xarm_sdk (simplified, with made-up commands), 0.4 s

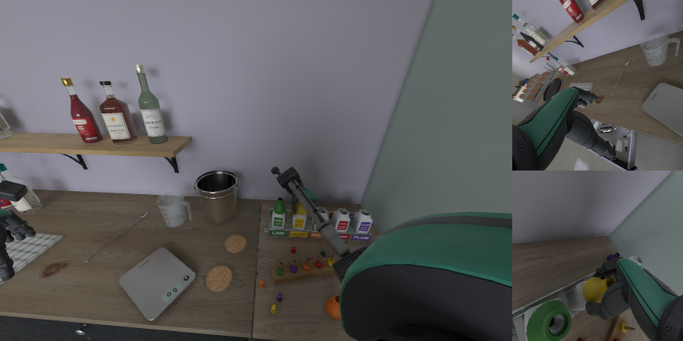R 448 -556 140, 1 0 -100, -9 -100 0, 45, tips 15 16 124, 24 76 125, 6 76 125, -10 41 57, -22 41 52. L 571 207 321, 0 0 -100, -100 0 0, 96, tips 15 12 123, 21 -106 124, 4 -106 125, -13 -107 122, -28 -104 102. Base. Head -36 29. Camera 76 -53 656, 71 -51 -49, -58 -81 0
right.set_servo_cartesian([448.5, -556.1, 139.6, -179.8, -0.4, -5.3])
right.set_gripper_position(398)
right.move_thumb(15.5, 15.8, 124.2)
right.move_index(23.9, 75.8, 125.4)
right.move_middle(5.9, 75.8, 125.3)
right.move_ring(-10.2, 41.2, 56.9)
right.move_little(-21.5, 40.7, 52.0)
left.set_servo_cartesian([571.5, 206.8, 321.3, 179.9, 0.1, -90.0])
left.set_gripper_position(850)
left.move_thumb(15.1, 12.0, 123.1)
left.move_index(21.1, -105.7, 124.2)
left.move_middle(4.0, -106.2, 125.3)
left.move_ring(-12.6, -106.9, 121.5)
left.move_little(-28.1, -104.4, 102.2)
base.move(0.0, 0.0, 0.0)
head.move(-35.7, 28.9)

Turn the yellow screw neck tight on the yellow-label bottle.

right.set_servo_cartesian([449.2, -555.4, 141.2, -179.8, 0.3, -34.1])
right.set_gripper_position(270)
right.move_thumb(15.5, 20.7, 124.2)
right.move_index(23.9, 73.7, 125.4)
right.move_middle(5.8, 72.7, 125.3)
right.move_ring(-10.5, 41.5, 56.2)
right.move_little(-21.5, 41.7, 51.0)
left.set_servo_cartesian([571.4, 206.8, 321.3, 179.8, 0.0, -90.0])
